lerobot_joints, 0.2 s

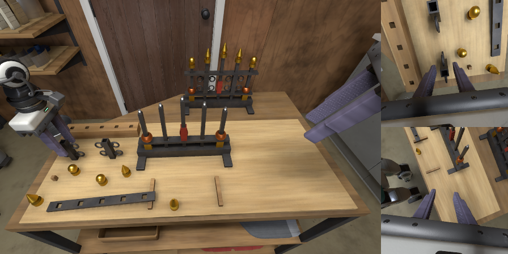R joints 127 75 -99 122 -64 87 -9, 374 -254 292, 17 29 -94, 86 -51 0, 47. L joints 93 55 -104 80 -86 80 -67, 522 377 81, 0 0 -100, -100 2 0, 45. Torso joints 360. Base. Head -3 46. Camera 150 -4 531, 69 -4 -72, -5 -100 0
{"right_j1.pos": 126.5, "right_j2.pos": 75.1, "right_j3.pos": -99.3, "right_j4.pos": 122.3, "right_j5.pos": -64.4, "right_j6.pos": 87.2, "right_j7.pos": -9.3, "right_grip.pos": 37, "left_j1.pos": 93.4, "left_j2.pos": 54.5, "left_j3.pos": -103.6, "left_j4.pos": 79.6, "left_j5.pos": -85.9, "left_j6.pos": 79.8, "left_j7.pos": -66.8, "left_grip.pos": 35, "t1.pos": 360.5, "forward.pos": 0.0, "left.pos": 0.0, "turn_left.pos": 0.0, "pan.pos": -3.0, "tilt.pos": 45.9}

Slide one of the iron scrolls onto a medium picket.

{"right_j1.pos": 126.5, "right_j2.pos": 75.1, "right_j3.pos": -99.3, "right_j4.pos": 122.3, "right_j5.pos": -64.3, "right_j6.pos": 87.2, "right_j7.pos": -9.3, "right_grip.pos": 37, "left_j1.pos": 93.5, "left_j2.pos": 55.0, "left_j3.pos": -103.5, "left_j4.pos": 80.4, "left_j5.pos": -86.2, "left_j6.pos": 79.5, "left_j7.pos": -66.5, "left_grip.pos": 4, "t1.pos": 360.5, "forward.pos": -0.2, "left.pos": 0.0, "turn_left.pos": 0.0, "pan.pos": -2.9, "tilt.pos": 45.9}
